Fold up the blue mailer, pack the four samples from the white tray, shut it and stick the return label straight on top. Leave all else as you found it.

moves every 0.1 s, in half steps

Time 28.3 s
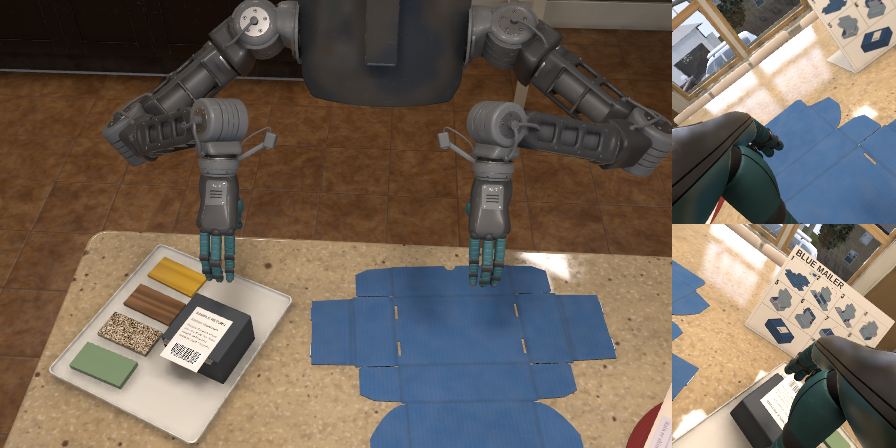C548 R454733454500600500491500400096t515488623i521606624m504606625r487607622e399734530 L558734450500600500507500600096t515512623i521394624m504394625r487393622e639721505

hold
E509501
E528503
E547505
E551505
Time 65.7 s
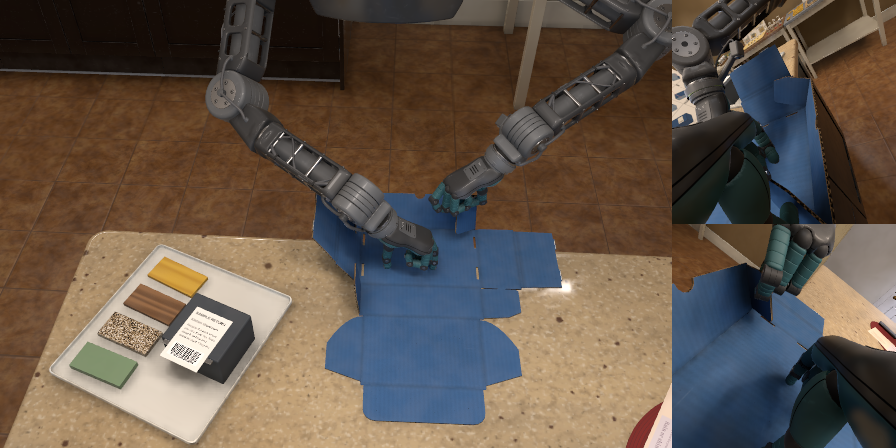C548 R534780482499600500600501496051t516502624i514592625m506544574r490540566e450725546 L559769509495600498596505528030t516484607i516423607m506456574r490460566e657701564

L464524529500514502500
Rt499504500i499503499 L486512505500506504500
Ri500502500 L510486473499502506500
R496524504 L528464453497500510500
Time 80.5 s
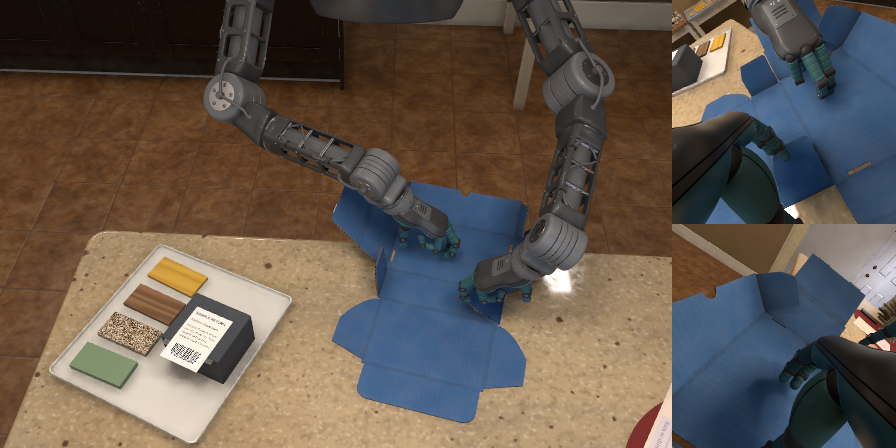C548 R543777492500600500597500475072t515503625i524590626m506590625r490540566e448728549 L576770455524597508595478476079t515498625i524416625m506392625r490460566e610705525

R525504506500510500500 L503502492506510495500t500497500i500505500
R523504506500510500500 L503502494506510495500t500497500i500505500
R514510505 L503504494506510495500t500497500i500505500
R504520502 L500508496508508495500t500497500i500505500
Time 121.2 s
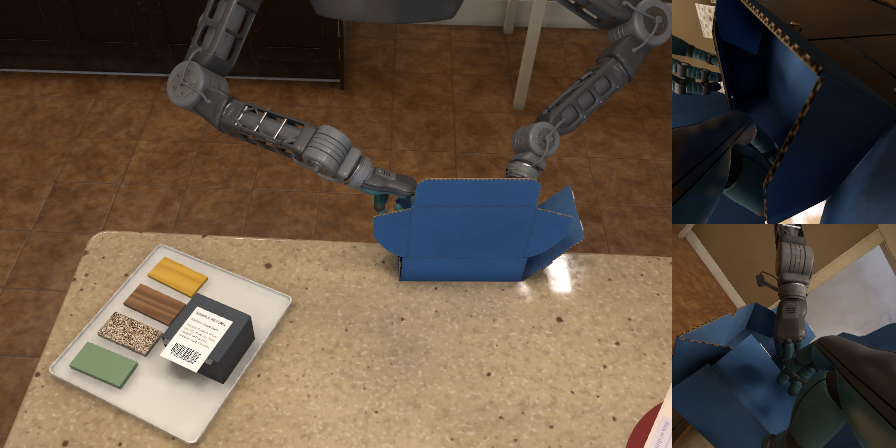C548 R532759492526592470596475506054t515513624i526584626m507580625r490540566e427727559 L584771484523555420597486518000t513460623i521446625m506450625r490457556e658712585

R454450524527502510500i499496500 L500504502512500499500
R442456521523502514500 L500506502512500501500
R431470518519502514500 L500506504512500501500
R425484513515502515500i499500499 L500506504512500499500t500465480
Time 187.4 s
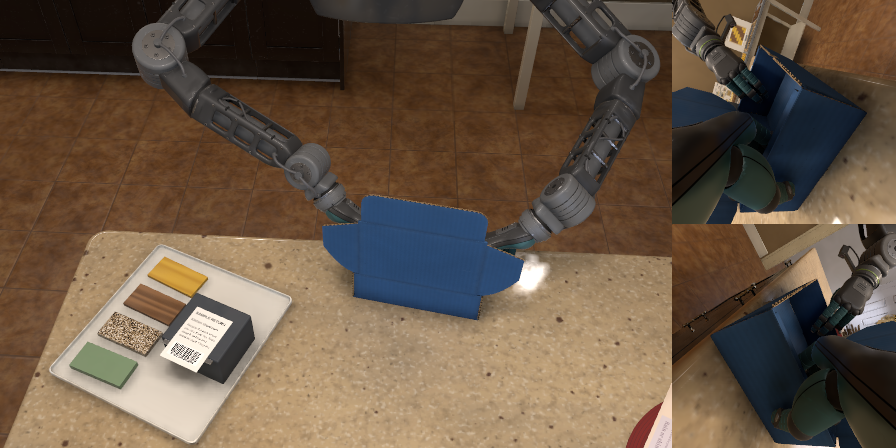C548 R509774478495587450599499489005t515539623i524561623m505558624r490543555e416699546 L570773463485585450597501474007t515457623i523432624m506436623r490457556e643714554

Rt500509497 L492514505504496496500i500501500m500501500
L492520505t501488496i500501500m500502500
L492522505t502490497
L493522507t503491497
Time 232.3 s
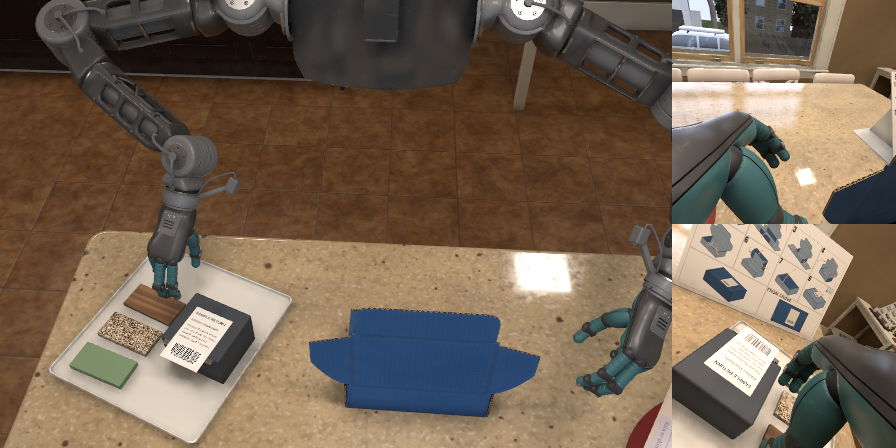C548 R428752455500600498459498409062t515508624i523585625m506585625r490540566e378681544 L592731396436577505508500600063t515492624i524415625m507414625r490460566e652696504

R397536534500510502500
R404540531500510500500
R438528520
R475512508
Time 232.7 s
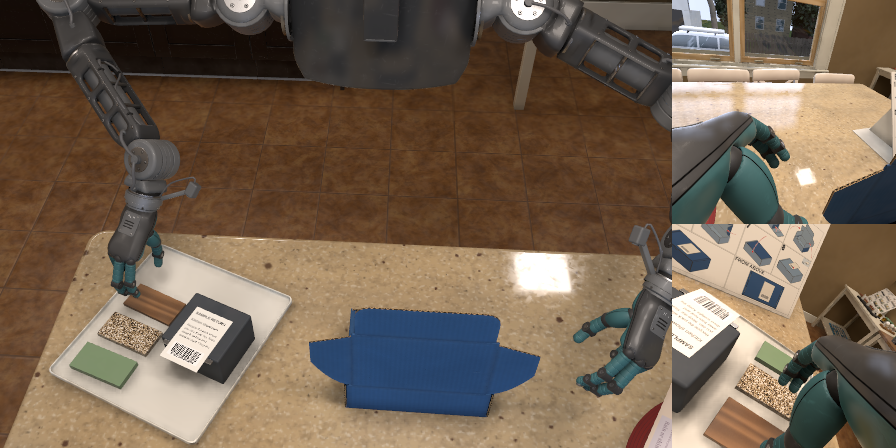C548 R409759461499600498453498412062t515508624i523585625m506585625r490540566e378672554 L592731396436577505508500600063t515492624i524415625m507414625r490460566e652696504

L500500498
hold
hold
hold
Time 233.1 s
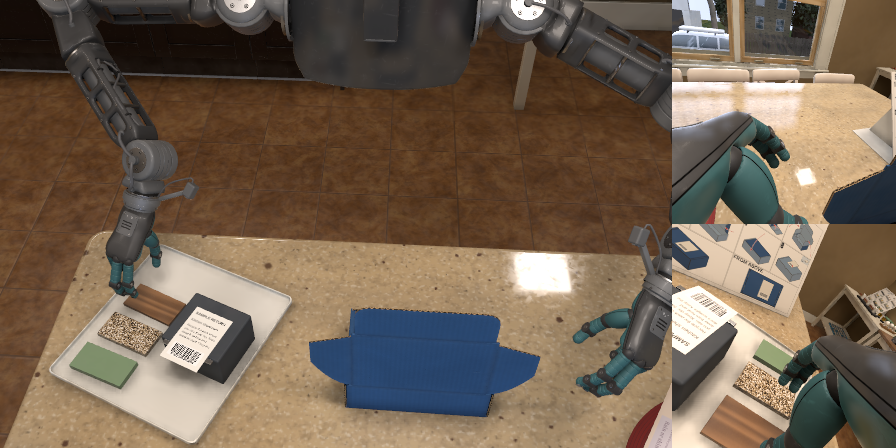C548 R409759461499600498453498412062t515508624i523585625m506585625r490540566e378672554 L591731396436577505508500600063t515492624i524415625m507414625r490460566e652696503

R504530502
R506560503
R507574505
R506566503
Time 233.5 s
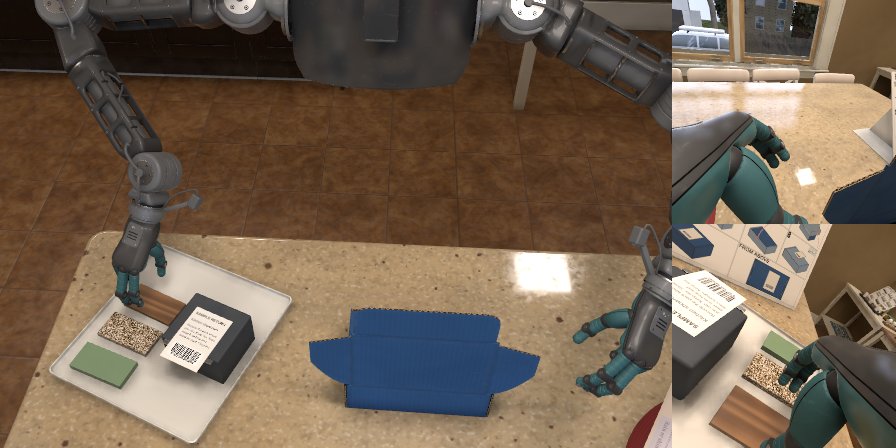C548 R410768461499600498454498411062t515508624i523585625m506585625r490540566e378676551 L592731396436577505508500600063t515492624i524415625m507414625r490460566e652696503

R502556502
R502548502
R500540500
R500532500
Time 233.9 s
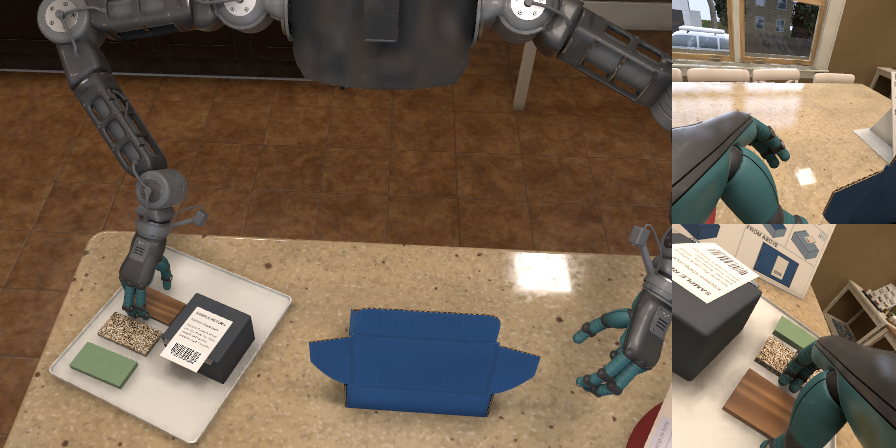C548 R410778461499600498454498411062t515508624i523585625m506585625r490540566e378682548 L592731396436577505508500600063t515492624i524415625m507414625r490460566e652696503

R500520500
R500514504
Rt501503500
hold
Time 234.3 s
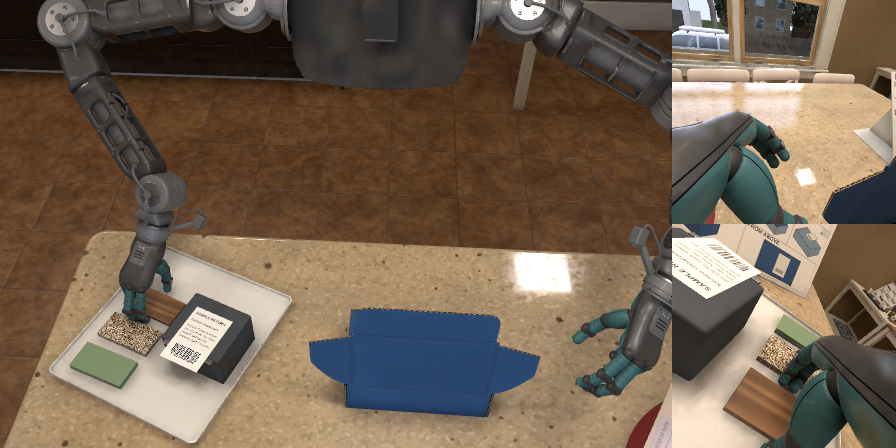C548 R410779461500600498454498411063t514506624i523585625m506585625r490540566e378682548 L591731396436577505508500600063t515492624i524415625m507414625r490460566e652696504

hold
Rt501507500i500494500m500495500
hold
hold
Ri500495500m500495500
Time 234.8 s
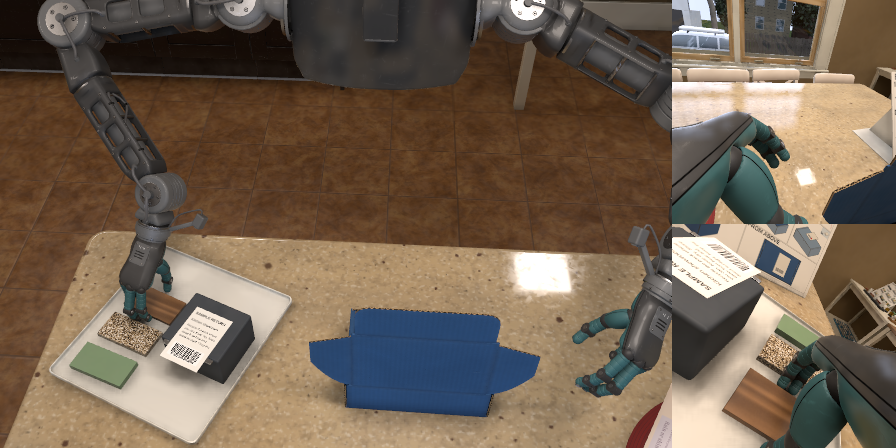C548 R410779461500600498454498411059t515507624i523580625m506581625r490540566e378683548 L591731396436577505508500600063t515492624i524415625m507414625r490460566e652696503

Rt500508500i500495500
Rt500503500m500496500
Rt501503501i500495500m500496501
Rm500496501
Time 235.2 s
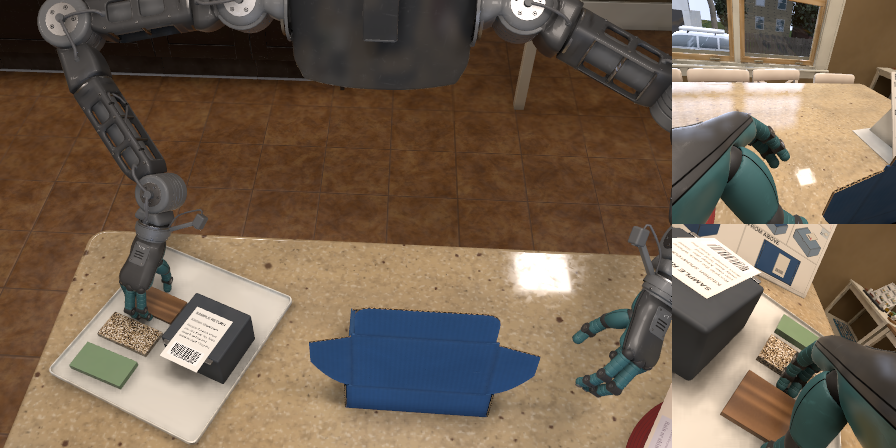C548 R410779460500600498454498411056t514506624i524576625m506577625r490540566e378683548 L591731396436577505508500600063t515492624i524415625m507414625r490460566e652696504

Ri500495500m500496500
Rt500502500i500498500m500495500
Ri500501500m500495500
Rt500504500i500499500m500499500
Rt501511500i500496499m500498499r500500499
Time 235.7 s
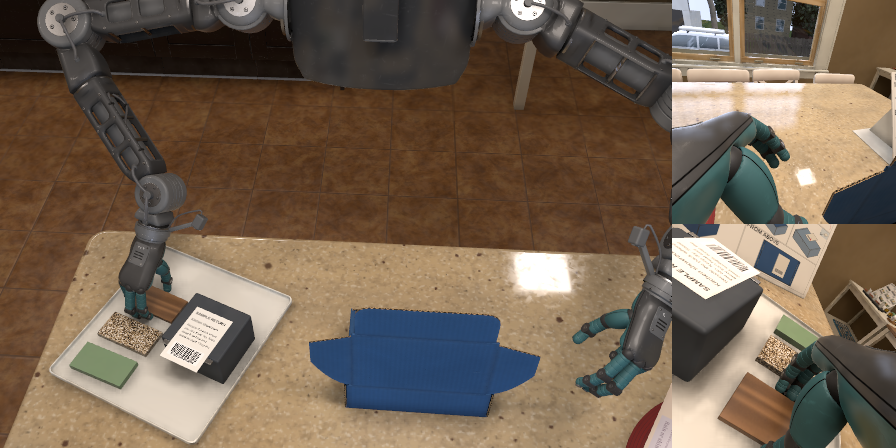C548 R410779460499600498454498411053t515505624i524574625m506573625r490540566e378683547 L591731396436577505508500600063t515492624i524415625m507414625r490460566e652696503

Rt501516500i499493499m500496499r500500497
Rt501518500i499493499m500494499
Rt501518499i499492499m500493498r500500497
Rr500500497
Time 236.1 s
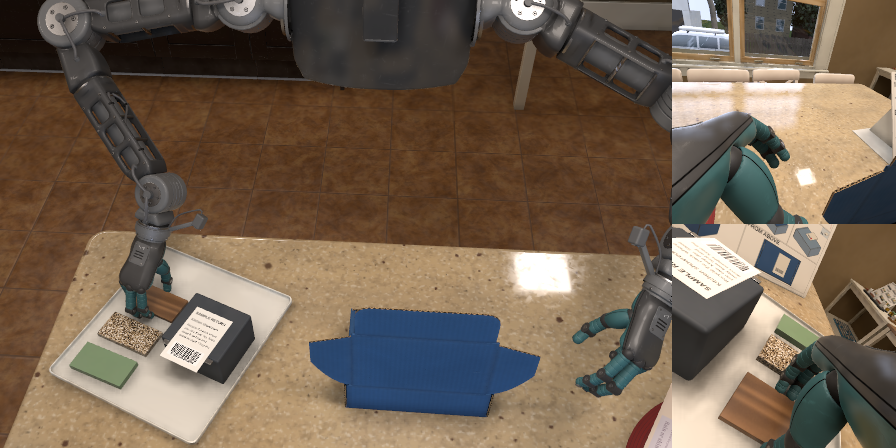C548 R410779461500600498454498411051t514507624i523572625m506573625r490540563e378683548 L591731396436577505508500600063t515492624i524415625m507414625r490460566e652696504

Rt501518499m500493498
Rr500500497
R501506506
R501474506r500501497
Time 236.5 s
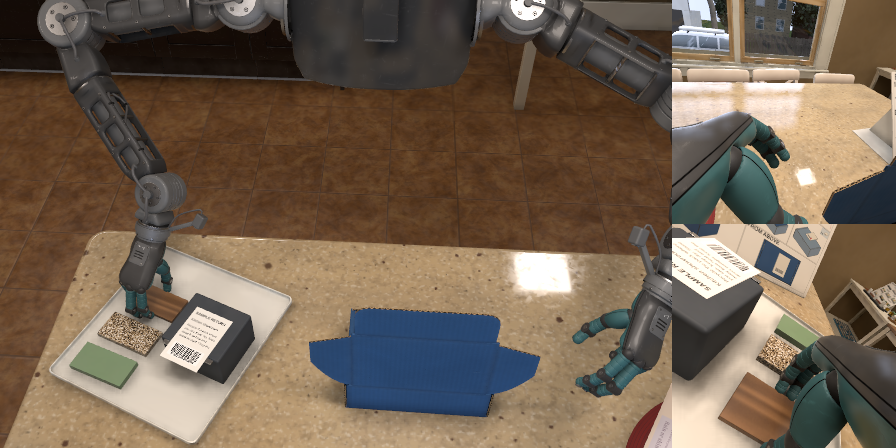C548 R410779461500600498454498411050t515507624i524572625m507572625r490540559e378682548 L591731396436577505508500600063t515492624i524415625m507414625r490460566e652696504

R500438504500500502500
R500406498
R500398496500498500500r500501498
R509402493500496500500
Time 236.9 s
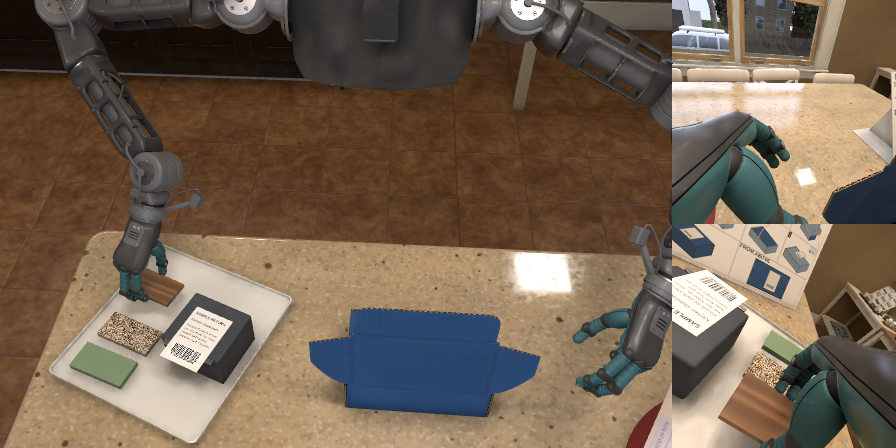C548 R410764461499600498454498411050t515507624i524572625m507573625r490542557e378674553 L592731396436577505508500600063t515492624i524415625m507414625r490460566e652696503

R523408488500494500500
R546428478500494500500
R563450470500494500500
R581476464500492500500
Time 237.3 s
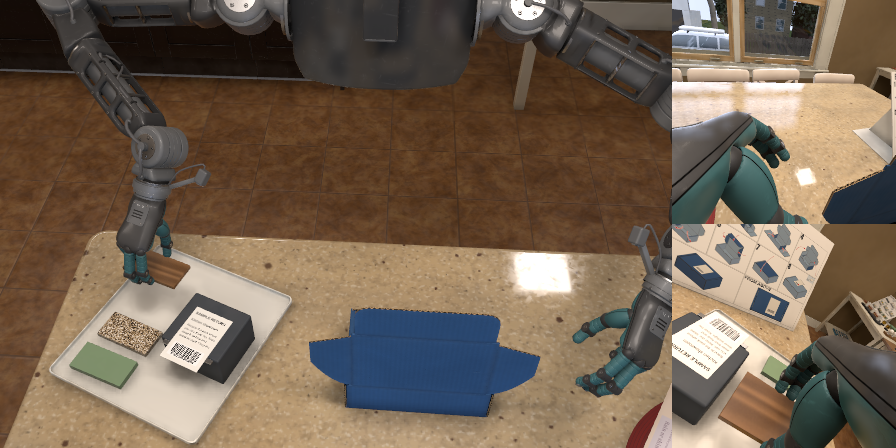C548 R418749457499600498457498410050t515507624i524572625m507573625r490542556e378674552 L591731396436577505508500600063t515492624i524415625m507414625r490460566e652696504

R589492466500490500500
R594502469500490500500e509558425
R594504475500492500500e515554422
R594502479500492500500e523556422
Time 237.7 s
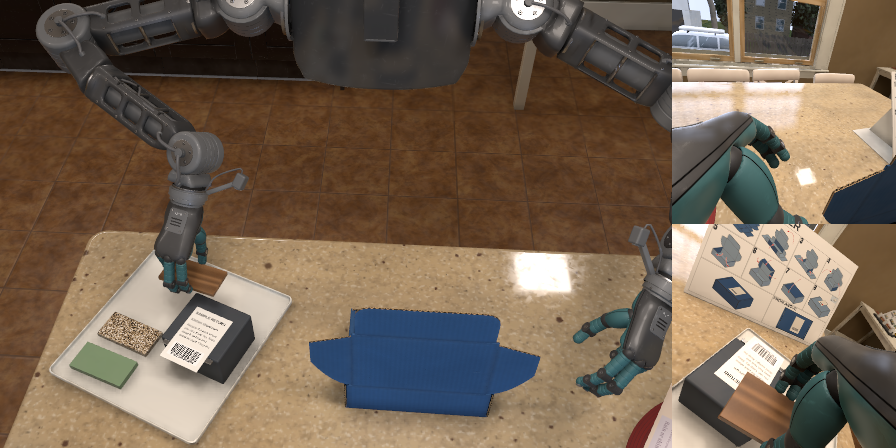C548 R436748451499600498463498407050t515507624i524572625m507573625r490542556e380685537 L592731396436577505508500600063t515492624i524415625m507414625r490460566e652696503

R597504483500492500500e529560423
R597504481500492500500
R594502477500492500500
R594502473500490500500
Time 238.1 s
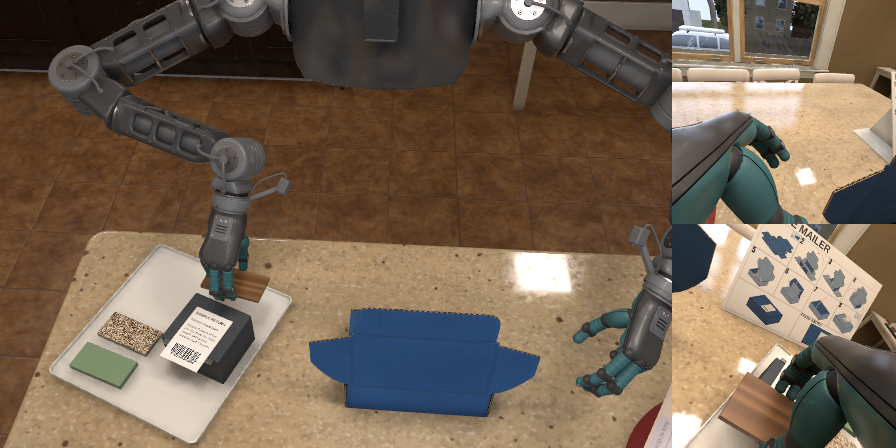C548 R456749448499600498468498405050t515507624i524572625m507573625r490542556e387697522 L592731396436577505508500600063t515492624i524415625m507414625r490460566e652696503

R594504471500490500500
R594504471500492500500e559538422
R594504471500492498500
R592502471498492498500
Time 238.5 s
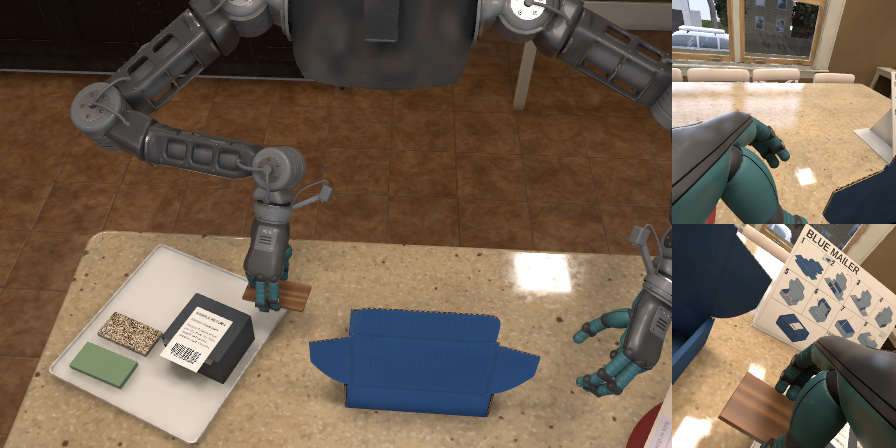C548 R475749442499600498474498403050t515507624i524572625m507573625r490542556e398705506 L592731396436577505508500600063t515492624i524415625m507414625r490460566e652696503

R592504473500492500500
R594504473500492500500
R594504471500490500500e575516441
R592504471498490500500e573508445
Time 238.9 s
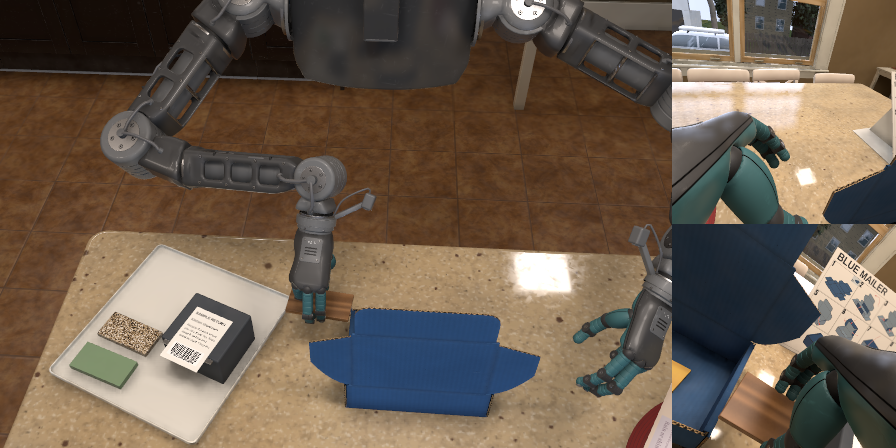C548 R494750437500600498480498402050t515507624i524572625m507573625r490542556e413711494 L592731396436577505508500600063t515492624i524415625m507414625r490460566e652696503

R592506471498492500500
R594508473500492498500
R594512473500492498500
R592514473500492500500
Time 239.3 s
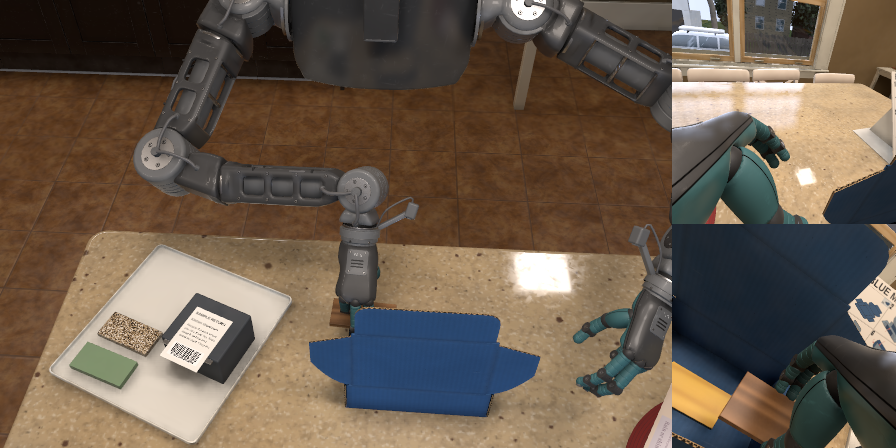C548 R512752431500600498485498401050t515507624i524572625m507573625r490542556e429713486 L592731396436577505508500600063t515492624i524415625m507414625r490460566e652696503

R590520473500492500500e580502470
R586530474500492500500
R576546475498492498500
R555568483
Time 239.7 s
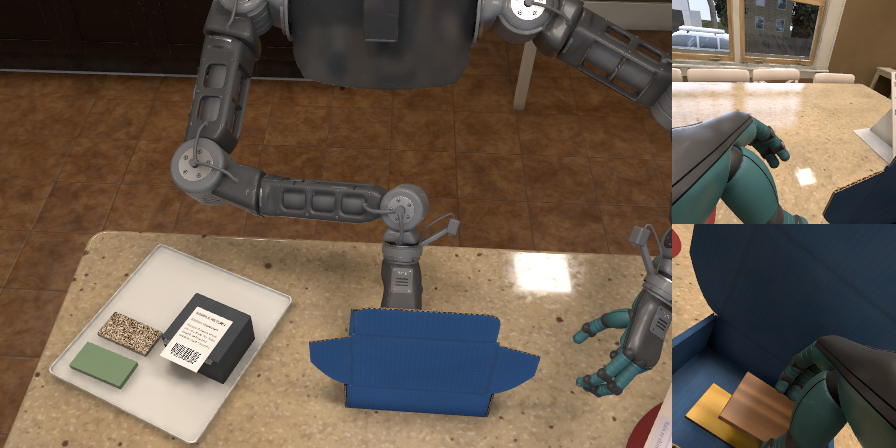C548 R529758426500600498491498400050t515507624i524572625m507573625r490542556e445714481 L592731396436577505508500600063t515492624i524415625m507414625r490460566e652696503

R533584489
R514594495500498500500e521526514
R504590496e513524513
R498560498t502518499m499493499r500501500e505516510
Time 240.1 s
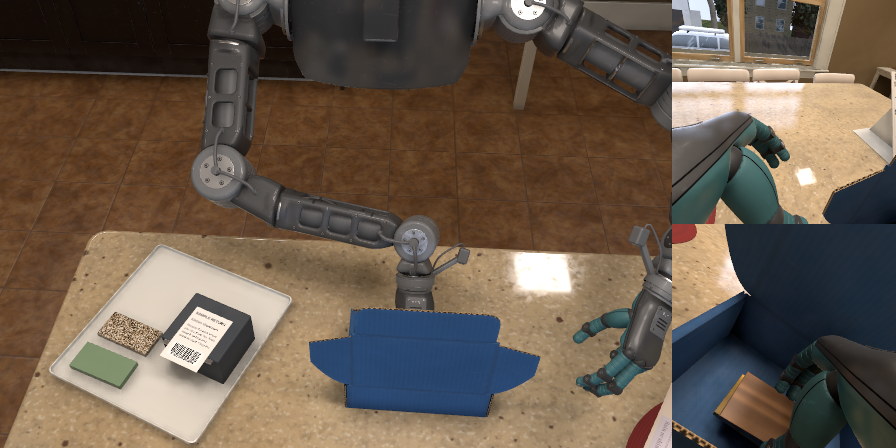C548 R534776424500600498492498400050t515507624i524572625m507573625r490542556e451719483 L592731396436577505508500600063t515492624i524415625m507414625r490460566e652696503

hold
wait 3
Rt501509500i500496499m500497499
Rt500499500i500499500m500499500
Rt500498500i500502500m500502500
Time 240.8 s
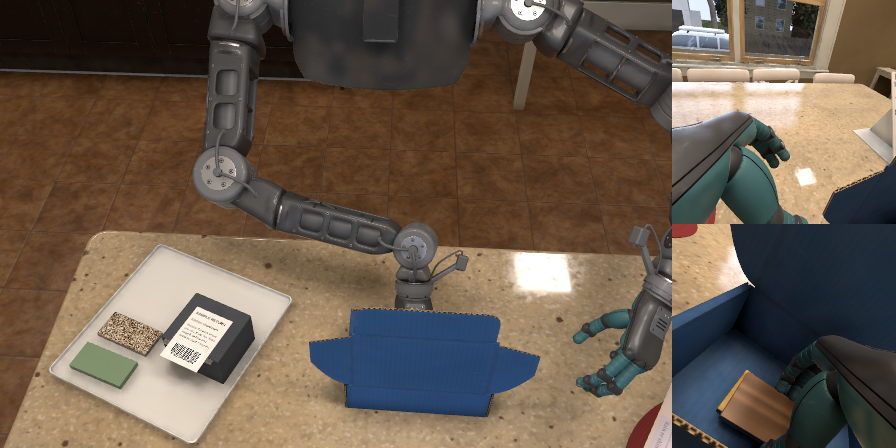C548 R534778424500600497493497400051t514506624i524572625m506572624r490543556e451720484 L592731396436577505508500600063t515492624i524415625m507414625r490460566e652696504

R498510504t500497500i500505500m500505501
Rt500496500i500514500m500514501r500499502
Ri500512500m500516502r500498506
Rt501500500i500507500m501518502r500497507
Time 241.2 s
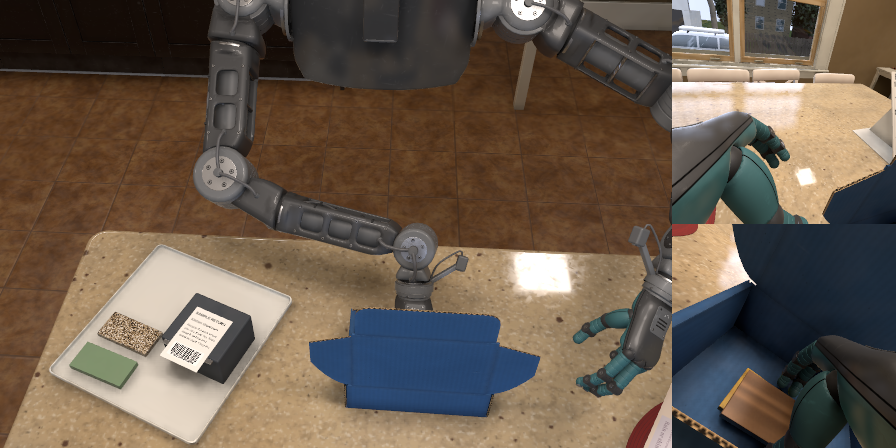C548 R534779424500600497492497400067t514501624i524584625m506583625r490542558e451721484 L592731396436577505508500600063t515492624i524415625m507414625r490460566e652696503

Rt501505500m500504500r500498506
Rt500507500m500498500r500499504
Rr500500503
Rt500503500
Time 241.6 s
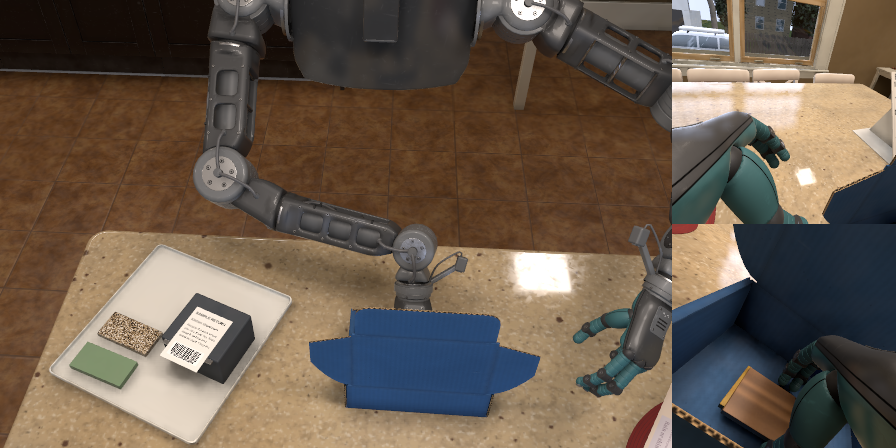C548 R534779424500600498492498400064t515507624i524586625m506586625r490540565e451721484 L592731396436577505508500600063t515492624i524415625m507414625r490460566e652696503

hold
hold
R500456500
R498414502
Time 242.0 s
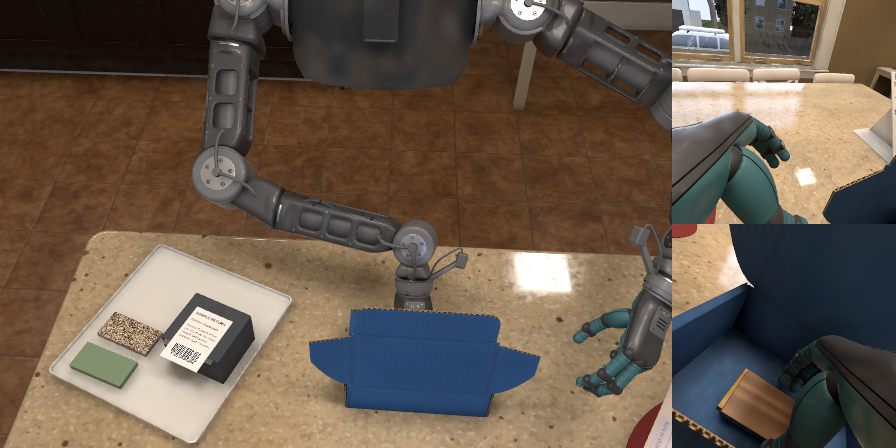C548 R534774424500600498492498400063t515508624i524586625m506586625r490540566e451720484 L592731396436577505508500600063t515492624i524415625m507414625r490460566e652696503

R488390505500502500500e476464480
R471402511500504500500
R442426520500506500500
R414456526502508502500
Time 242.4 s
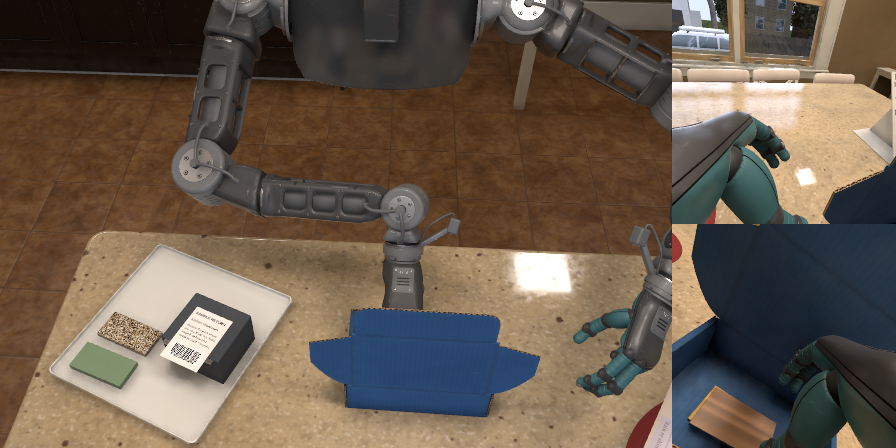C548 R526756427500600497489497401062t515508624i524586625m506586625r490540566e443714481 L592731396436577505508500600063t515492624i524415625m507414625r490460566e652696504

R396480530502510502500e410492527
R392488528500510500500e407490533
R392492524500510500500e407490539
R391496520502510500500e412490544
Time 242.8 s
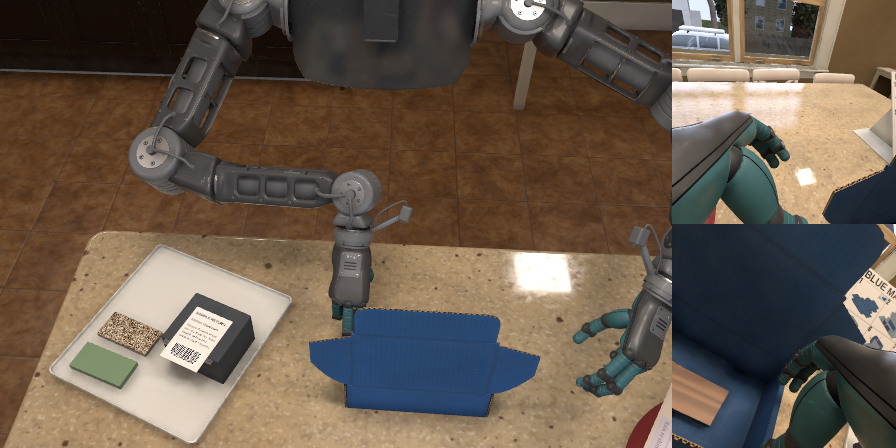C548 R504753432500600497483497402062t515508624i524586625m506586625r490540566e425713488 L592731396436577505508500600063t515492624i524415625m507414625r490460566e652696504

R391496516502510500500e414484550
R391496512500508502500e417480554
R388496510500508502500e419476558
R388498510502508500500e421472562
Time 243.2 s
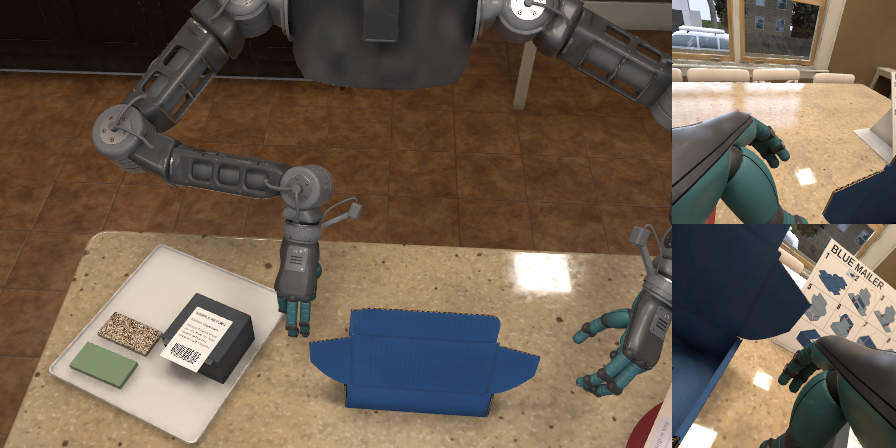C548 R482753435500600498477498403062t515508624i524586625m506586625r490540566e407709498 L592731396436577505508500600063t515492624i524415625m507414625r490460566e652696504

R388496510502508500500e428468565
R390496510500508500500e432464569
R391496512500508500500e438460570
R389496512500510500500e443458574
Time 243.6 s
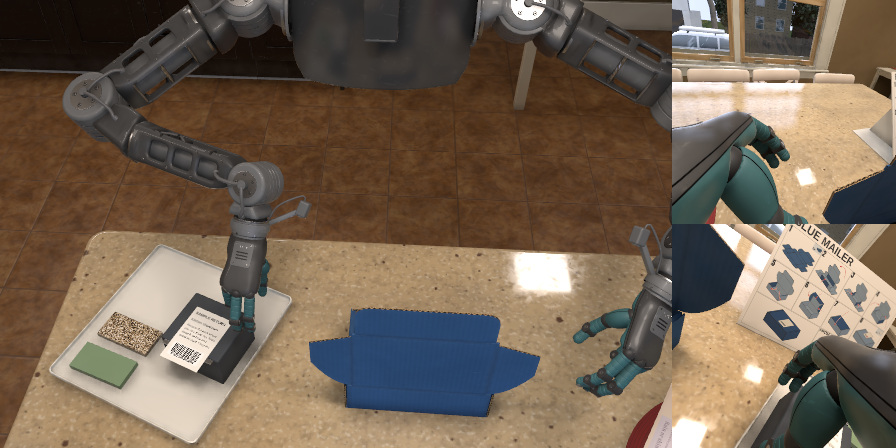C548 R460752437500600498471498404062t515508624i524586625m506586625r490540566e393702512 L592731396436577505508500600063t515492624i524415625m507414625r490460566e652696504

R388496510500510500500e449454573
R390496510500508500500
R390496510500508500500
R389498512500508500500
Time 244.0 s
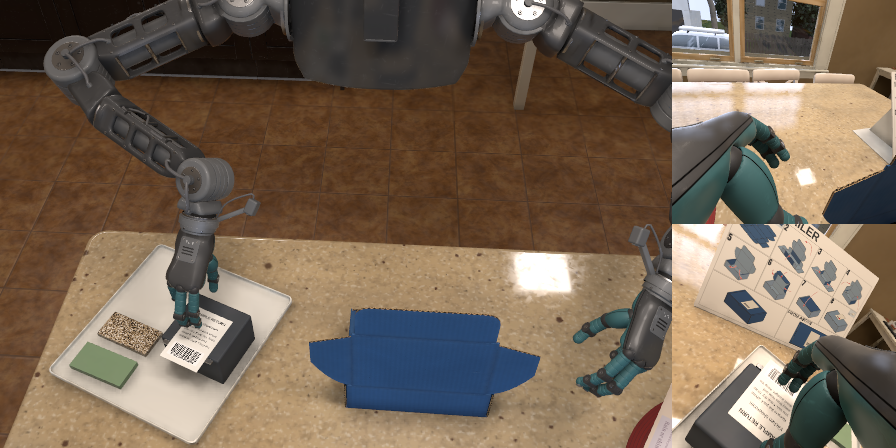C548 R438751439500600498466498406062t515508624i524586625m506586625r490540566e384693527 L592731396436577505508500600063t515492624i524415625m507414625r490460566e652696504

R388500510500508500500
R390504510500508500500
R393514512500510500500
R393524514500508502500
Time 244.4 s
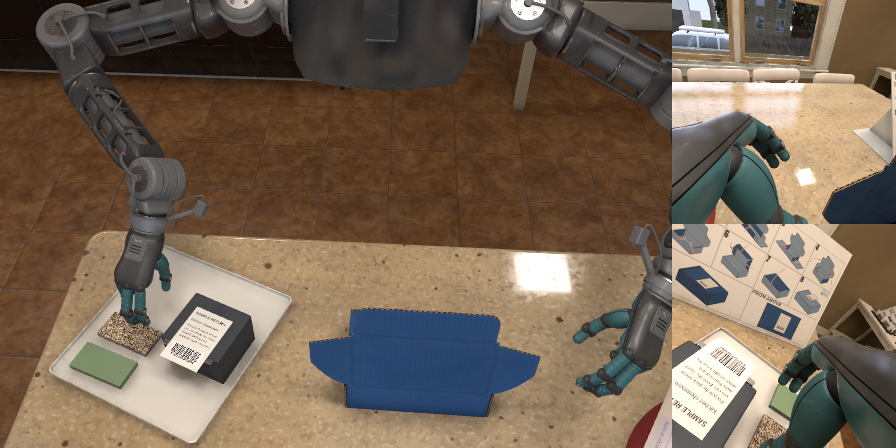C548 R416752441500600498460498408062t515508624i524586625m506586625r490540566e379684539 L592731396436577505508500600063t515492624i524415625m507414625r490460566e652696504

R397536516500508500500
R405540515500508500500
R439530510
hold
